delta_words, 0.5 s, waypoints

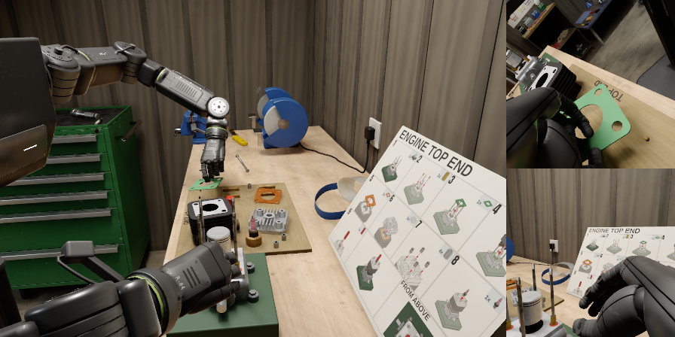R -73 287 401, -4 63 78, 87 -36 34, 11, tips 13 27 105, 18 51 105, 3 51 105, -10 52 102, -23 53 92. L -133 394 958, 2 100 0, 17 -1 99, 7, tips 14 -25 90, 15 -51 92, 5 -38 54, -8 -35 48, -18 -34 44. Base. Camera 462, -1 35 94, 100 4 0

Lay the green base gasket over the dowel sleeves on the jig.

R right 0i500501500m500500500r500500500l500500500 L right 30 up 86 near 187 tipnear 1 ccw 6 close 7t501497499i501504498m500500500r500500500l500500500 B500500500
